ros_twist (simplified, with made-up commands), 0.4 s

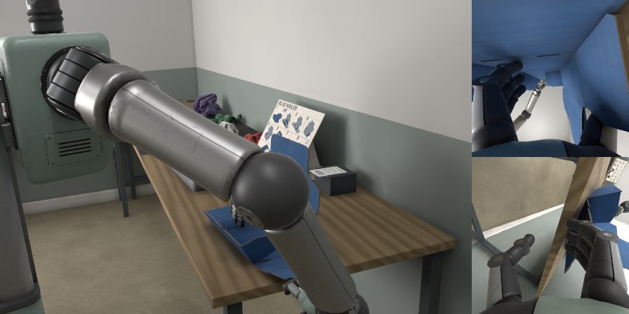R 466 -281 812, 25 84 -48, -19 53 83, 52, tips 0 -36 145, 23 34 147, 0 34 146, -23 32 146. L 582 97 863, -8 -86 -51, 97 -18 14, 86, tips 0 53 145, 23 -52 146, 0 -51 147, -23 -51 147. Base. Camera -83 -971 1425, 47 84 -29, 86 -50 -5

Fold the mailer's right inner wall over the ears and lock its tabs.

right_twist: {linear: {x: 0.013, y: 0.097, z: 0.147}, angular: {x: -0.07, y: 0.01, z: -0.02}}
right_gripper: {position: 0.052}
right_thumb: {thumb_x: 0.000, thumb_y: 0.000, thumb_z: 0.000}
right_index: {index_x: 0.000, index_y: 0.000, index_z: 0.000}
right_middle: {middle_x: 0.000, middle_y: 0.000, middle_z: 0.000}
right_ring: {ring_x: 0.000, ring_y: 0.001, ring_z: 0.002}
left_twist: {linear: {x: 0.001, y: 0.003, z: -0.002}, angular: {x: 0.01, y: 0.00, z: -0.01}}
left_gripper: {position: 0.083}
left_thumb: {thumb_x: 0.000, thumb_y: 0.000, thumb_z: 0.000}
left_index: {index_x: 0.000, index_y: 0.000, index_z: 0.000}
left_middle: {middle_x: 0.000, middle_y: 0.000, middle_z: 0.000}
left_ring: {ring_x: 0.000, ring_y: 0.000, ring_z: 0.000}
cmd_vel: {linear: {x: 0.000, y: 0.001}, angular: {z: 0.006}}
